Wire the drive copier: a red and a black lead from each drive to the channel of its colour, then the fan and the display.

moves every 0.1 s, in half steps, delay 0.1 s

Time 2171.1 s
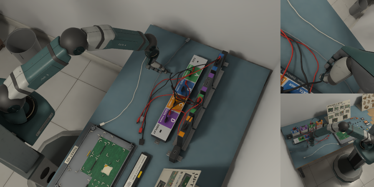C563 R502839448564573474444567549010t515529624i515565625m506543574e423728417

R502500506515534490500
R502500506515532490500
R502502506517532489500
R504502505518532490500
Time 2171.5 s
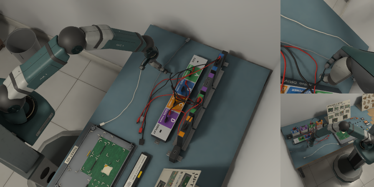C563 R502839448562571467463564568010t515529624i515565625m506543574e422726417

R504500505518530490500
R504500505519530492500
R503500503519530492500
R503500503521530494500
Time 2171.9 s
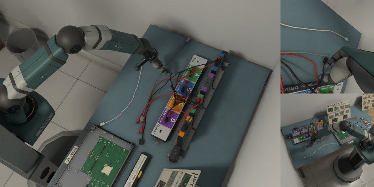C563 R503839449558572462485555582010t515529624i515565625m506543574e422725416

R503500503521530494500
R504500505522530492500
R504500502523530494500
R504500502523528494500
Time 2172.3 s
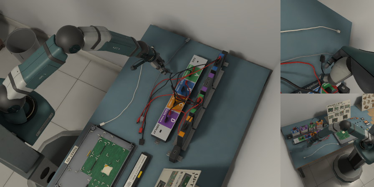C563 R504839450553576462507541591010t515529624i515565625m506543574e421723416

R504500502523528494500
R504498502525528493500
R504498502526526494500
R504500502526526494500
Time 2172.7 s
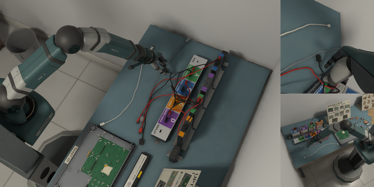C563 R504839450549580465528523593010t515529624i515565625m506543574e421723415

R503500500527526496500
R503500500527526496500
R503500500525522495500
R501500502516514497500
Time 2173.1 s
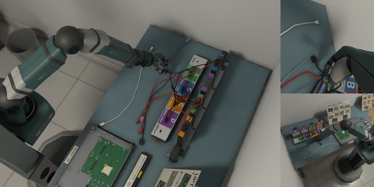C563 R505839451545585472546504588010t515529624i515565625m506543574e422723414

hold
hold
R500500500
Rt500504500i500496500
R502506509499502506500
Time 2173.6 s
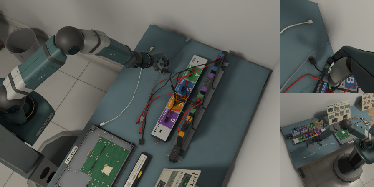C563 R505840451545586475550499587010t515529624i515565625m506543574e422723414

R504512517500504513500t500504500i500495500
R503518523500506518500t500504500i500495500
R501520527499506521500t500504500i500495500
R503518526501506520500t500504500i501495500
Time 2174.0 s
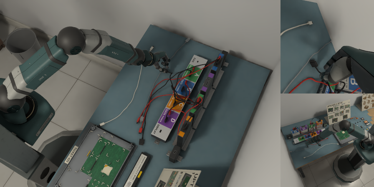C563 R505843454535590473552505585002t515534624i516559626m506543574e423727416

R503516523500506516500t500504500i501495500
R501508514500504510500t500504500i501495500
Rt500504500i500495500
Rt500504500
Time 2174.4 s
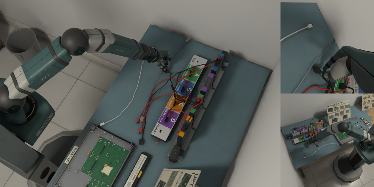C563 R506845458525593472555510583000t515539624i517553626m506543574e424730418

Rt500504500
R500502500t500504499i501495498
R500512500t501505498i501495498m500500498
R501522502501502502500i501496499m500500497
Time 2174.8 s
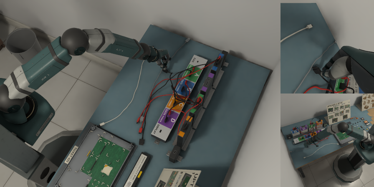C563 R506846458525593472555510583000t515539625i517550625m506543574e424731418

R509522511506512508500t500504499i500501500m500500498
R517514517511522514500t500505499i500501500
R517512517513528516500t500509498i501493498
R514512511514530517500t501511497i501491497m500500497
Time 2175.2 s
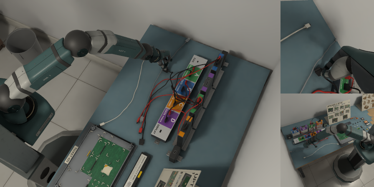C563 R507849461516596475563510577000t515539625i517550625m506543572e426737419

R511512504514532514500
R508508501516532513500t501503499i500501500m500500497
R507506499516532510500t502501500i500502501m500501500
R507506499518534509500m500500502
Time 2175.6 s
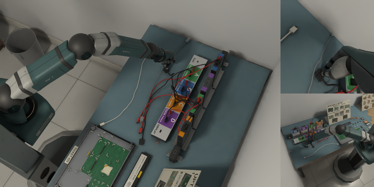C563 R509852462500599484578510562000t513541625i517549625m506543569e428741419

R506504498518534509500m500500504
R506504498518532509500t502506499i500498500
R506504498518532509500t502507498i500496499
R506506498518534509500t503509497i501494498m500500499
